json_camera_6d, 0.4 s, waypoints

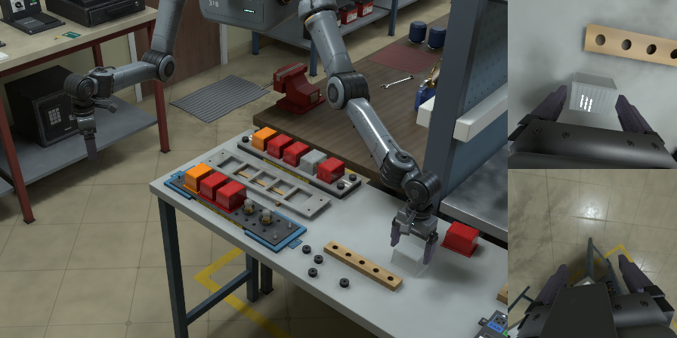R -510 -69 1901, 1 83 56, -33 -53 78, 94. L 421 216 1627, 1 82 57, -71 -40 58, 90. Base. Camera 1154, -1 -83 -56
{"right": {"position": [-0.510, -0.069, 1.901], "rotation": [-0.945, 0.191, -0.265, -0.326, -0.531, 0.782], "gripper": 0.094}, "left": {"position": [0.421, 0.216, 1.627], "rotation": [-0.703, 0.408, -0.582, -0.711, -0.395, 0.582], "gripper": 0.090}, "base": [0.000, 0.000, 0.000]}

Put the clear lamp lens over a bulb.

{"right": {"position": [-0.510, -0.068, 1.902], "rotation": [-0.945, 0.191, -0.265, -0.326, -0.531, 0.782], "gripper": 0.094}, "left": {"position": [0.421, 0.221, 1.630], "rotation": [-0.704, 0.408, -0.582, -0.710, -0.394, 0.583], "gripper": 0.072}, "base": [0.000, 0.000, 0.000]}
